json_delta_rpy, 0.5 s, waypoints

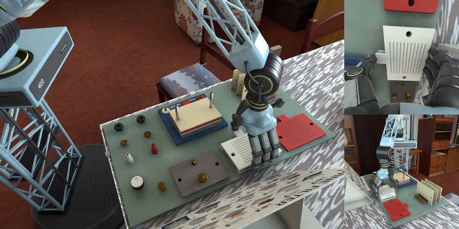R 810 -133 52, 1 -1 -100, 41 -91 1, 130, tips 0 -78 177, 30 75 179, 0 75 179, -30 75 179. Base. Camera 630 -607 709, -9 68 -73, 100 3 -9

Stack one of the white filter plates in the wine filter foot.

{"arm": {"position": {"x": -15.3, "y": 8.6, "z": 116.9}, "rotation": {"roll": -0.1, "pitch": 0.0, "yaw": 0.0}, "grip": 0.76, "thumb": {"thumb_x": 0.0, "thumb_y": 34.1, "thumb_z": 1.7}, "index": {"index_x": 0.0, "index_y": -18.7, "index_z": 1.9}, "middle": {"middle_x": 0.0, "middle_y": -19.7, "middle_z": 2.0}, "ring": {"ring_x": 0.0, "ring_y": -18.7, "ring_z": 2.0}}}
